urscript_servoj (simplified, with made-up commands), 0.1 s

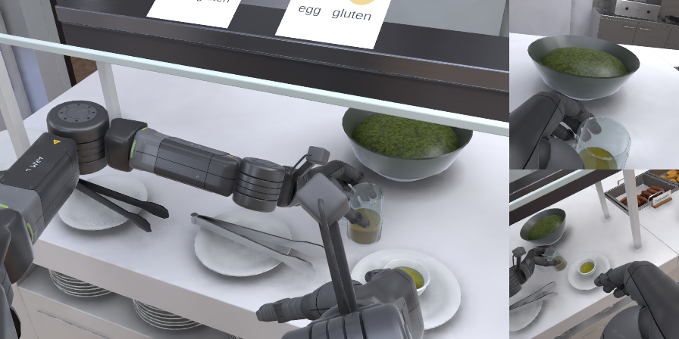R joints 90 35 -39 118 -92 88 -83, 387 -18 302, -20 75 -63, 98 11 -18, 96, tips 15 -12 123, 21 106 124, 4 106 125, -13 107 122, -28 104 102. L joints 93 63 -96 104 27 -56 134, 632 334 68, 64 -35 -68, -57 -81 -11, 50, tips 17 -11 124, 21 -76 126, 4 -76 126, -12 -70 122, -27 -75 109. Torso joints 248. Camera 217 -358 721, 25 77 -58, 94 -33 -5
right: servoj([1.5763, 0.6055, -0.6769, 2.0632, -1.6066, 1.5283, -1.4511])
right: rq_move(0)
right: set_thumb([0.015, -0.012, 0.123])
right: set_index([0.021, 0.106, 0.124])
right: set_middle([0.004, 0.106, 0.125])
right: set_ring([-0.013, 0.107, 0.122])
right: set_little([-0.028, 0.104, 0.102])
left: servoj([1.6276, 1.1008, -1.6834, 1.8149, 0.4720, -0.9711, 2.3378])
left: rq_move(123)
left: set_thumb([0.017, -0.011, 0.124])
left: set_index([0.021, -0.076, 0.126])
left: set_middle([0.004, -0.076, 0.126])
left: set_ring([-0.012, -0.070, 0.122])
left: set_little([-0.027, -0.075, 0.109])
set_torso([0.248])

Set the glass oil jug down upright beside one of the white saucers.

left: servoj([1.6269, 1.1010, -1.6836, 1.8127, 0.4735, -0.9689, 2.3358])
left: rq_move(119)
left: set_index([0.021, -0.077, 0.125])
left: set_ring([-0.012, -0.071, 0.121])
left: set_little([-0.027, -0.077, 0.109])
